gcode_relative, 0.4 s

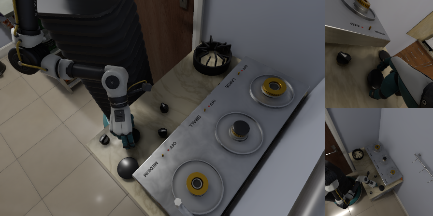R 249 -445 21, 1 -2 -100, 26 -97 2, 69, tips 15 4 125, 23 88 125, 6 88 125, -10 40 66, -21 39 60. Base. Camera 493 -700 683, -20 50 -84, 97 22 -9

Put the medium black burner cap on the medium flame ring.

G91 G1 X0.2 Y-0.6 Z-3.3 A0.0 B0.0 C0.0 S65.6
M100 (thumb) 0.1 0.6 0.0
M100 (index) 0.3 -0.9 0.0
M100 (middle) -0.1 0.6 0.0
M100 (ring) 0.1 1.0 0.1
M100 (little) -0.2 1.0 -1.1
